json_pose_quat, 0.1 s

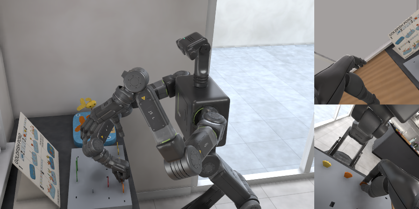R 366 79 46, -9 4 -100, -99 12 9, 0, tips 15 37 125, 17 50 125, 6 43 72, -10 40 64, -21 39 58. L 455 381 482, 0 0 -100, -100 0 0, 96, tips 15 12 123, 21 -106 124, 4 -106 125, -13 -107 122, -28 -104 102. Base. Camera 500 1346 1089, -20 -87 -46, -98 20 3
{"right": {"position": [0.366, 0.079, 0.046], "rotation": [0.018, 0.663, -0.747, -0.046], "gripper": 0.000, "thumb": [0.015, 0.037, 0.125], "index": [0.017, 0.050, 0.125], "middle": [0.006, 0.043, 0.072], "ring": [-0.010, 0.040, 0.064], "little": [-0.021, 0.039, 0.058]}, "left": {"position": [0.455, 0.381, 0.482], "rotation": [0.002, 0.707, -0.707, 0.000], "gripper": 0.096, "thumb": [0.015, 0.012, 0.123], "index": [0.021, -0.106, 0.124], "middle": [0.004, -0.106, 0.125], "ring": [-0.013, -0.107, 0.122], "little": [-0.028, -0.104, 0.102]}, "base": [0.000, 0.000, 0.000]}

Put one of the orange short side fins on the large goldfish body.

{"right": {"position": [0.367, 0.078, 0.059], "rotation": [0.018, 0.662, -0.748, -0.045], "thumb": [0.017, 0.050, 0.120], "index": [0.018, 0.043, 0.121], "middle": [0.006, 0.043, 0.069], "ring": [-0.010, 0.040, 0.061], "little": [-0.020, 0.039, 0.055]}}
